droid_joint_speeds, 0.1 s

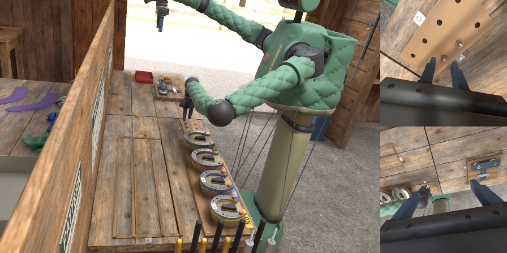R joints 111 51 -95 104 -75 98 -127, 755 -272 1369, 0 0 -100, 0 -100 0, 110. L joints 67 24 -96 114 -116 86 32, 559 -73 902, 0 0 -100, 87 49 0, 32. Torso joints 826. Base. Camera 977 1530 1664, -24 -86 -44, -97 19 15

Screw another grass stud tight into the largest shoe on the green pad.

[0.00, 0.00, 0.00, 0.00, 0.00, 0.00, 0.00, 0.00, 0.00, 0.00, 0.00, 0.00, 0.00, 0.00, 0.00, 0.71, 0.000, 0.000, 0.000, 0.00]
